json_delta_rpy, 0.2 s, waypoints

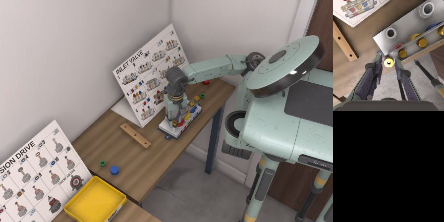R 517 -101 862, 0 0 -100, -73 -69 -1, 30. Base. Camera 175 967 2178, 22 -63 -75, -94 -35 2

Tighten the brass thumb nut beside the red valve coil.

{"arm": {"position": {"x": -0.4, "y": -0.5, "z": -0.2}, "rotation": {"roll": -0.3, "pitch": 0.0, "yaw": 25.8}}, "base": {"forward": -0.1, "left": -0.2, "turn_left": 0.0}}
